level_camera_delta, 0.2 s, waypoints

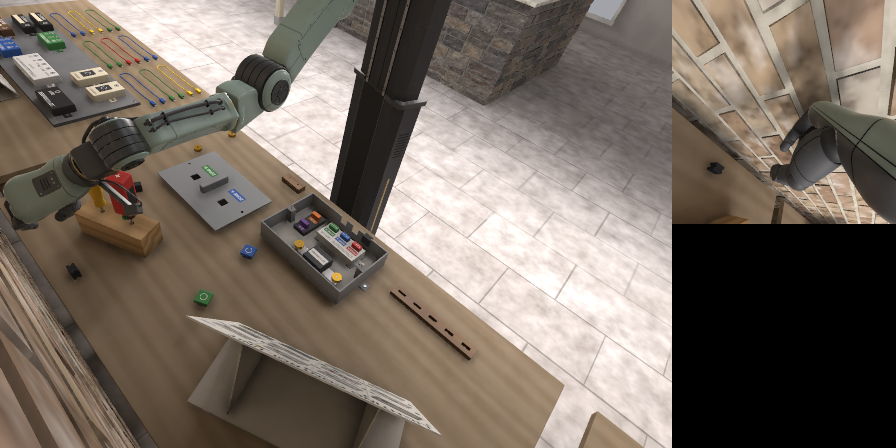R -462 617 526, -40 84 36, -75 -7 -66, 14, tips 20 33 149, 20 79 150, 8 52 89, -13 49 80. Base. Camera 835, 12 71 70, 99 -17 0

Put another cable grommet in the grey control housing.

R500520500500500500499t500500500i500500500m500500500r500500500 B500500500
